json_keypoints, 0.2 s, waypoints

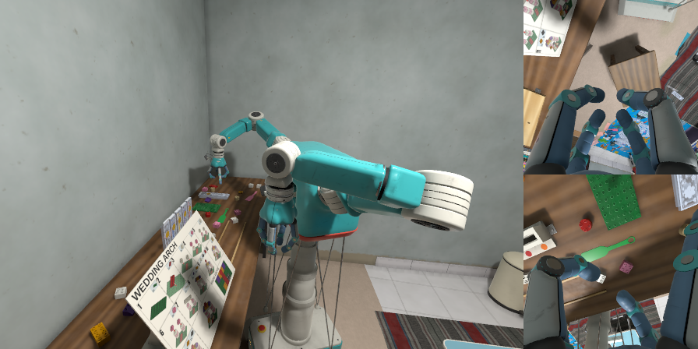R 355 -435 224, 2 -3 -100, -100 -3 -2, 29, tips 0 -24 111, 95 0 110, 0 18 111, -94 0 111. L 285 412 360, 0 0 -100, -62 -79 0, 23, tips 0 18 123, 18 0 123, 0 -18 123, -18 0 123. Base. Camera 452 873 710, -24 -91 -33, -97 25 3
{"right": {"points": [352.3, -431.6, 343.6, 378.8, -434.1, 224.1, 330.3, -435.4, 223.2], "thumb": [0.0, -23.5, 111.2], "index": [95.0, 0.0, 109.7], "middle": [0.0, 18.5, 111.0], "ring": [-94.0, 0.0, 110.5]}, "left": {"points": [285.4, 411.2, 479.8, 271.8, 394.6, 359.8, 298.5, 428.5, 359.8], "thumb": [0.0, 18.4, 122.9], "index": [18.2, 0.0, 123.4], "middle": [0.0, -18.2, 123.2], "ring": [-18.2, 0.0, 123.2]}, "base": [0.0, 0.0, 0.000]}

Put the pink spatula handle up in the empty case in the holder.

{"right": {"points": [309.1, -471.0, 320.0, 333.0, -477.0, 200.5, 289.0, -471.1, 199.6], "thumb": [0.0, -20.0, 109.7], "index": [95.7, 0.0, 108.6], "middle": [0.0, 15.0, 109.0], "ring": [-95.8, 0.0, 108.8]}, "left": {"points": [285.3, 411.2, 479.8, 271.8, 394.7, 359.8, 298.4, 428.5, 359.9], "thumb": [0.0, 18.6, 123.0], "index": [17.8, 0.0, 123.6], "middle": [0.0, -17.9, 123.4], "ring": [-17.9, 0.0, 123.4]}, "base": [0.1, 0.0, 0.000]}
